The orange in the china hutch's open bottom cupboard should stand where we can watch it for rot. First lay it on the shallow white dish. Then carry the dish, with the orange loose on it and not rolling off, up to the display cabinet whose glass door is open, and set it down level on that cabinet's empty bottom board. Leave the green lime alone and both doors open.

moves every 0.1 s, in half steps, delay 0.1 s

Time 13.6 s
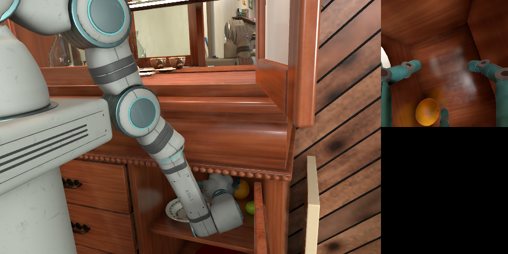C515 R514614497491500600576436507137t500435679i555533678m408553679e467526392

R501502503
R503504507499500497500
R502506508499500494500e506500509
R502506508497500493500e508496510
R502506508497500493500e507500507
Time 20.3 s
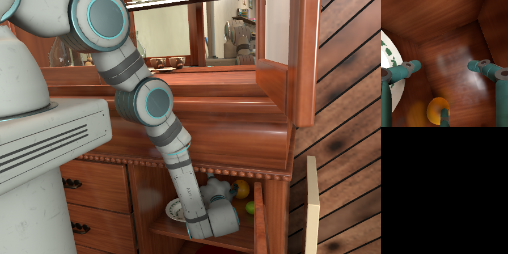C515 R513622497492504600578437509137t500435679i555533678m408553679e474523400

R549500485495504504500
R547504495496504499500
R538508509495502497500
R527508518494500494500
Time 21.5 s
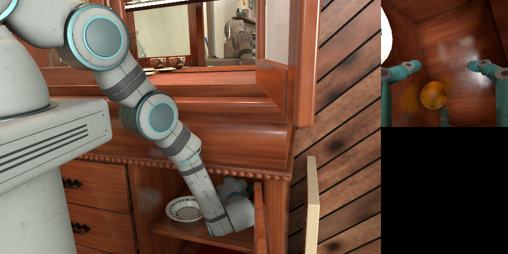C515 R528625500494512599575435512137t500435679i555533678m408553679e476530396

R490506500
R486500503502498501500
R483492508506498502500
R482490509507500500500
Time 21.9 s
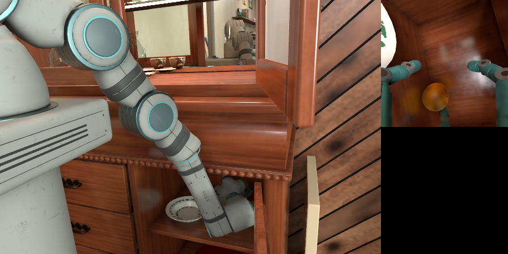C515 R526626501493512599575435513137t500435679i555533678m408553679e476530396

R481492507507500500500m500499500
R481492507506500499500m500498500
R484496506504500498500
R489498505m499498501
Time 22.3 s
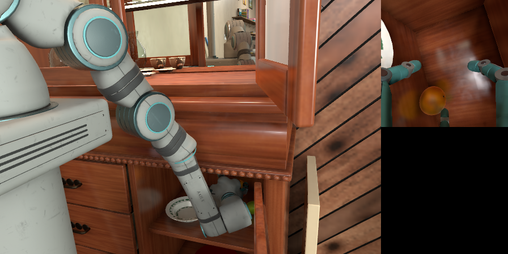C515 R522623502493507599574434510137t500435679i555533678m409553679e474530398

hold
hold
hold
R493498500501498498500m500498500
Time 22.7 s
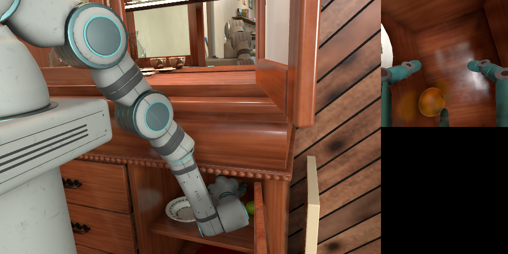C515 R521623503493507600574433509137t500435679i555533678m408553679e474530398

R484496502504496498500m501498499e490510493
R478496504505494496500m499499498
R473496504505494496500m499501498
R475494505504494498500m499501499
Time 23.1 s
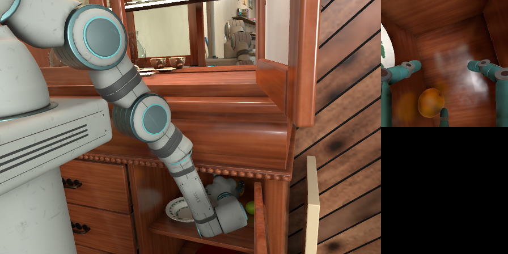C515 R517623503491505599572432510136t500435679i555533678m409552679e472531397

R475496505504494498500m500502500
R478496504505494496500m501500502
R481498504504496498500m504498503
R489498502503498499500m501499501
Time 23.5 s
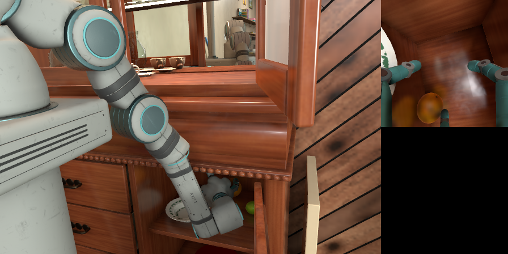C515 R512622504487502599570429511138t500435679i555533678m408554678e471532398

hold
Rm497500499
Rm496499499
hold
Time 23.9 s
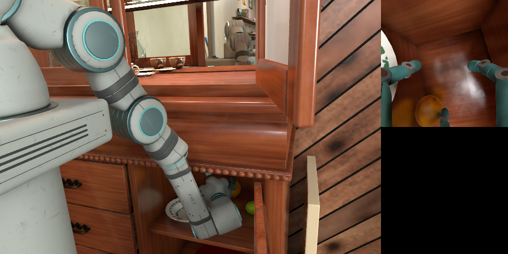C515 R510622504486501599570429510137t500435679i555533678m409553679e470532398

Rm497499499
Rm498498499
R491498499501500503500m499498499
R482496498501500506500m500498500
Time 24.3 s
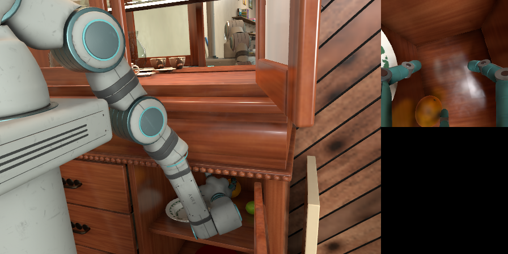C515 R511622504486501599569429510138t500435679i555533678m407553678e470532398

R475498498501502506500m501498500
R473498497501502506500m502498501
R472498495501500506500m502498502
R472498495500500507500m501497502
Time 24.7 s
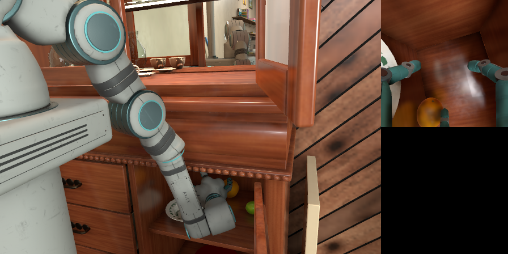C515 R506621504487500599572431509136t500435679i555533678m410553678e469529400

R473498497500500507500m501496502
R479498498501500506500m498498501
Rm495500499
Rm496502498
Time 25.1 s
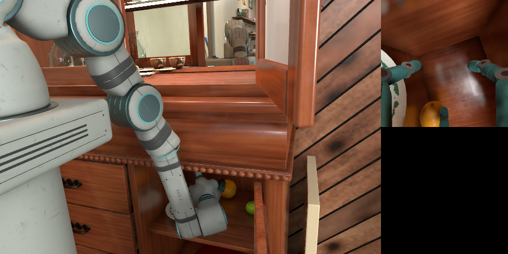C515 R500620503488499599575434509135t500435679i555533678m410550681e468526402

Rm499502498
R500500500m500503498
Rm501504498
Rm500502499
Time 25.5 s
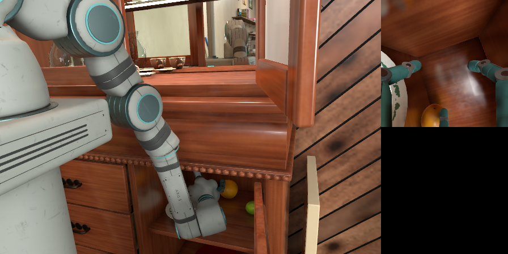C515 R500620503487499599575434509137t500435679i555533678m408551679e468526402

R500498500m500500501
R506490499502502501500
R512482496504502501500m500499501
R526482501
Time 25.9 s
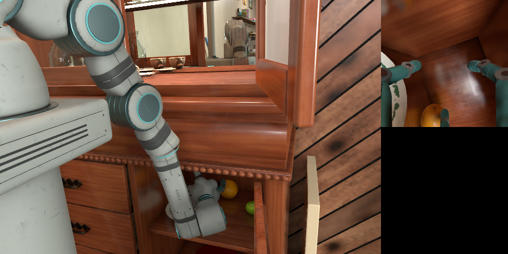C515 R500620503488498599575434508138t500435679i555533678m408554679e468526402

R538490504501500496500
R544498506499500494500
R544506503498500496500
R537510506495500497500
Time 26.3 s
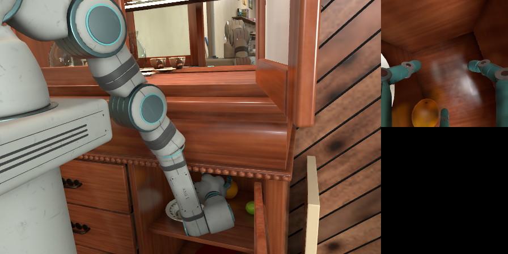C515 R508618503488497599574433507137t500435679i555533678m408553679e470527401

R529518507491502499500
R517518507491502499500
R510514507493502500500
R501512506
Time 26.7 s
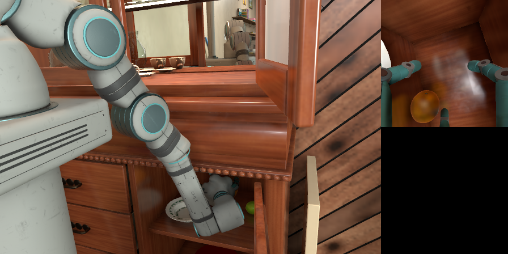C515 R514621505488502599573432510137t500435679i555533678m408553679e471531399

R492510504497500501500
R483504496
R477492492501500503500
R471490485502500504500m500498499e496474507
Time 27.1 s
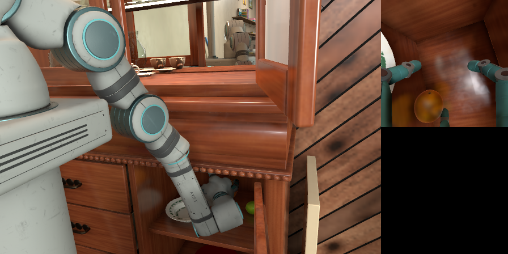C515 R513623505489504599573432511137t500435679i555533678m408554679e471531399

R468492483502500504500m499497499
R469494482502500504500m499496499
R468492483504500505500m496496499
R470494484504500505500m495497500
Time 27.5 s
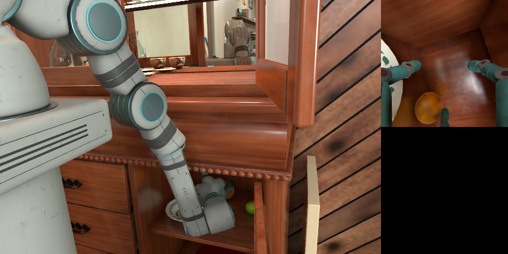C515 R507621502489503599574434510136t500435679i555533678m410553679e470525401

R474496485504500505500m497496501
R482500490m500495502
Rm500496502
Rm499498501
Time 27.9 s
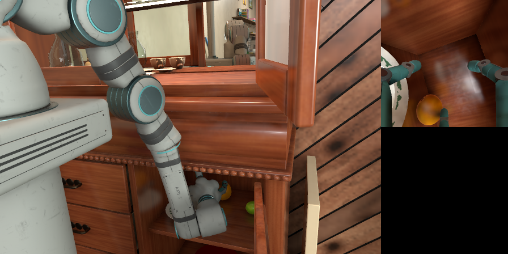C515 R501619499490500599576435508136t500435679i555533678m409551679e469522402

Rm497501499
R501502498m496503497
Rm494504495
Rm493504494
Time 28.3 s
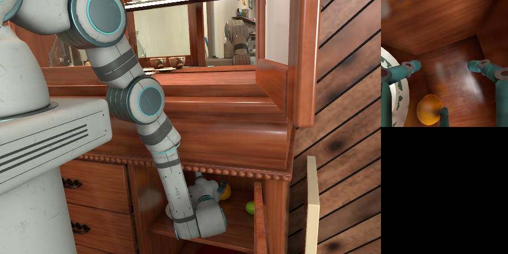C515 R501620499489500599576435508136t500435679i555533678m410552680e469522402

Rm494502495
Rm496500498
Rm499496502
Rm505492505
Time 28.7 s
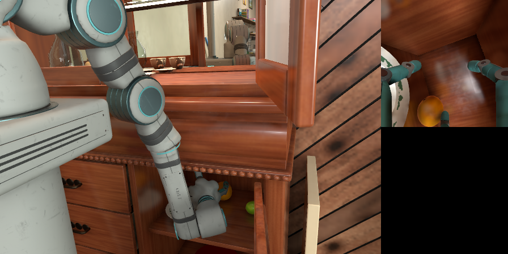C515 R501620499490500599576435508140t500435679i555533678m405557675e469522402

Rm504491505
Rm504491505
Rm504491504
Rm501494502
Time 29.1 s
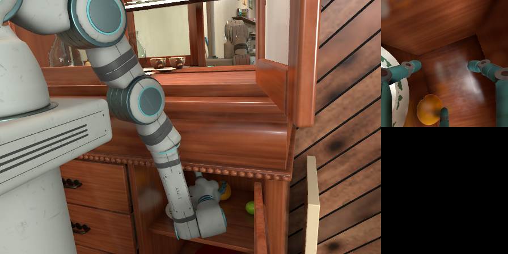C515 R501619499490500599576435508135t500435679i555533678m411551680e469522402

Rm496499499
Rm489505494
Rm493505495
Rm494505495
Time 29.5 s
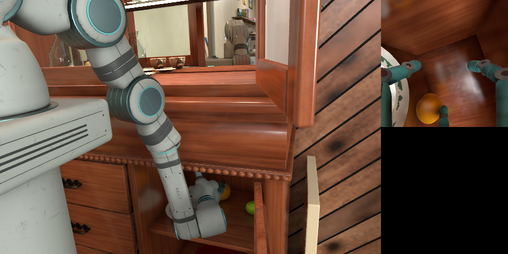C515 R501619499489500599576435508134t500435679i555533678m412549682e469522402

Rm494505494
Rm493505495
Rm493503497
Rm499497502
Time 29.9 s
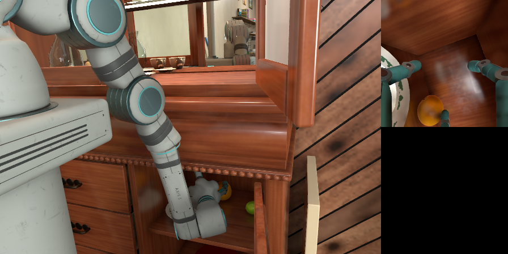C515 R501620499490500599576436508140t500435679i555533678m406556675e469522402

Rm505492505
Rm504490505
Rm504489505
Rm504489504
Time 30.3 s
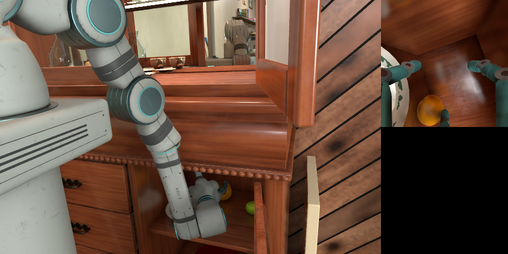C515 R501619499490500599576435508137t500435679i555533678m408553679e469522402

Rm502492503
Rm497497500
Rm491504495
Rm492506494
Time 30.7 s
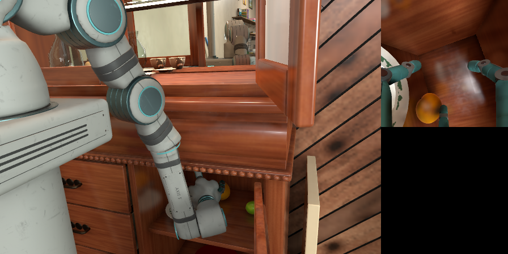C515 R501619499490500599576435508132t500435679i555533678m414547683e469522402

Rm494507495
Rm494507494
Rm493507494
Rm494504496
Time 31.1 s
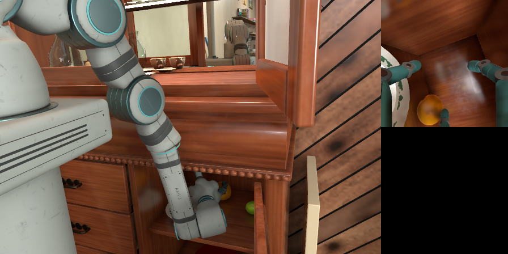C515 R501620499489500599576435508138t500435679i555533678m408555678e469522402

Rm498498501
Rm504491505
Rm503489505
Rm503488505
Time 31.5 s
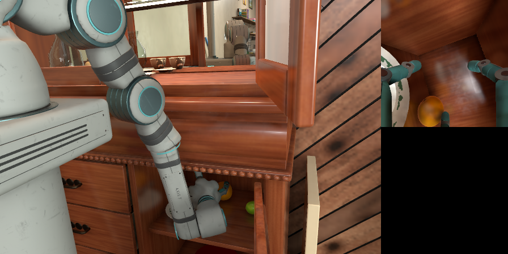C515 R501620499490500599576436508141t500435679i555533678m405557676e469522402

Rm503488504
Rm503491504
Rm500495501
Rm494503497
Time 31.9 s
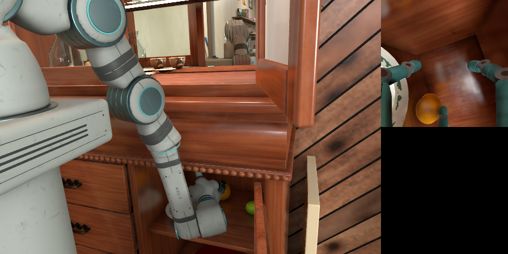C515 R501619499490500599576435508132t500435679i555533678m413546682e469522402

Rm489509493
Rm491511493
Rm491511493
Rm492508493
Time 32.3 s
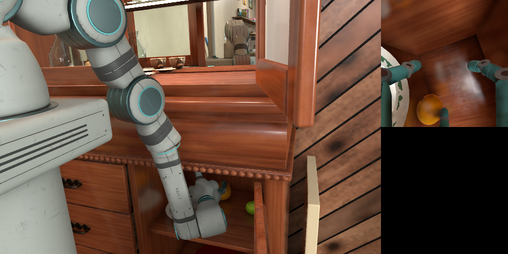C515 R501620499489500599576435508138t500435679i555533678m408554678e469522402

Rm495503497
Rm502496502
Rm507491506
Rm505489506
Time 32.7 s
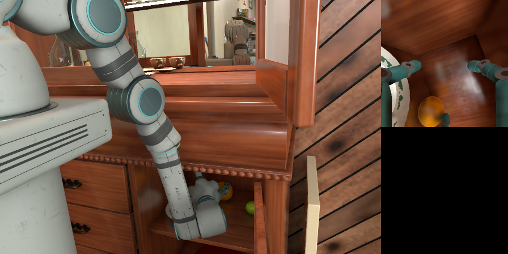C515 R501620499489500599576436508143t500435679i555533678m402560673e469522402

Rm503488505
Rm503488505
Rm503489504
Rm500493501
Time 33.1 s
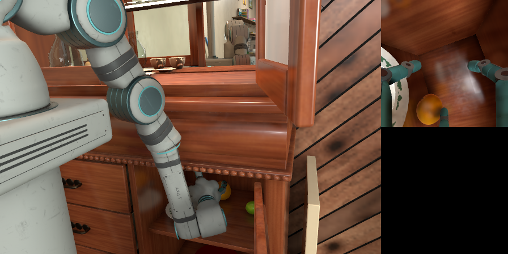C515 R501619499490500599576435508135t500435679i555533678m410550681e469522402

Rm495500497
Rm493505495
Rm494507495
Rm494509494
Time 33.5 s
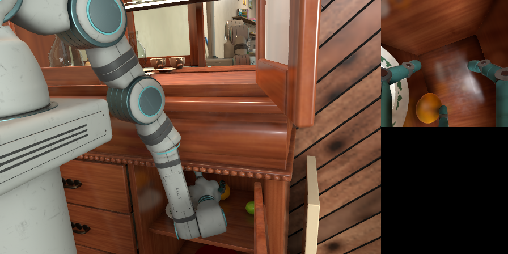C515 R501619499490500599576435508133t500435679i555533678m413548681e469522402

Rm491510493
Rm491509494
R502498501m496502499
R512494501498498499500m503495503
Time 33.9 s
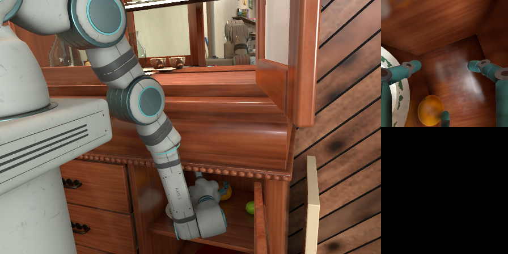C515 R501620499489500599576436508142t500435679i555533678m404559674e469522402

R522492503m506493505
R528496509497498498500
R527504511497498498500m503497502
R524508514497498498500
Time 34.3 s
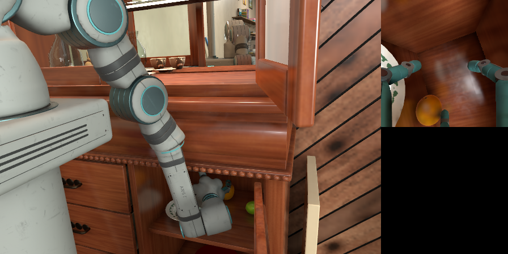C515 R505619500488502599575435510138t500435679i555533678m407554678e471522401

R517514511496498499500
R503512509
R491510506500500500500m500500501
R481502497m500498501
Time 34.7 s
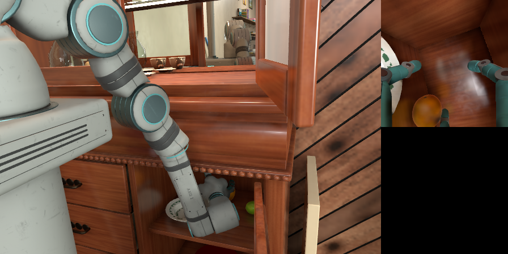C515 R509621502487503599575434512137t500435679i555533678m409554678e472526400

R475494488499500504500m498496501
R470492484501500506500m498492501
R468492483501500506500m497491501
R466492482501500506500m496490500
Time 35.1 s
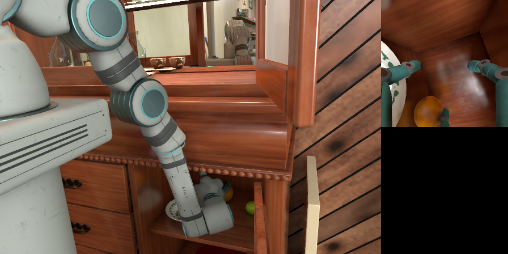C515 R504620501487503599575435512137t500435679i555533678m409554679e471523401

R466494482503500507500
R467498480m495495498
R473500482500498507500m493499497
R483500489m491504495
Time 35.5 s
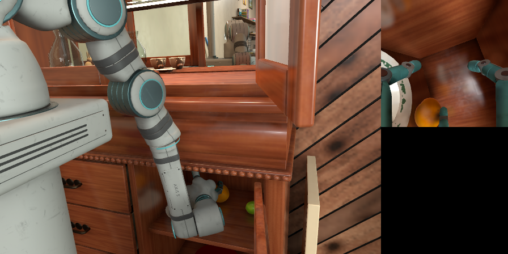C515 R498618497488501599576436510134t500435679i555533678m410548680e470518403

Rm490507494
Rm490509494
Rm494507497
Rm501501501
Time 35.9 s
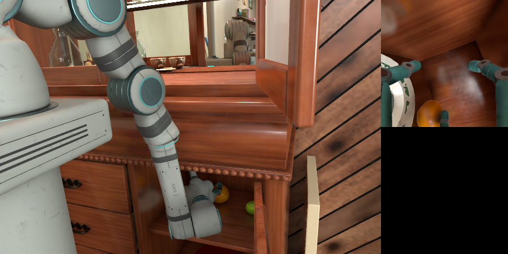C515 R496618496487501599577438511141t500435679i555533678m404556676e470517403

Rm507494506
Rm508490506
Rm506492505
Rm504494503
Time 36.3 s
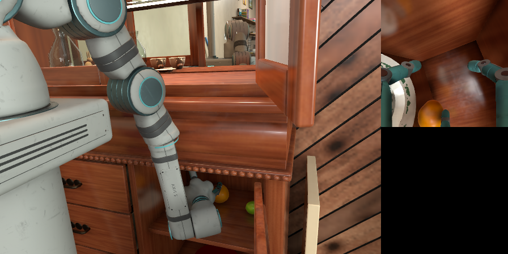C515 R495618496487501599578438511138t500435679i555533678m408555679e470518403

hold
Rm501498501
hold
hold
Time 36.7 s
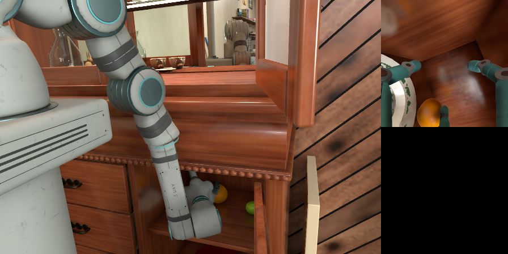C515 R495618496487501599578439511133t500435679i555533678m413550682e470518403

hold
R505486496
R512476489499502502500
R536482486496504507500
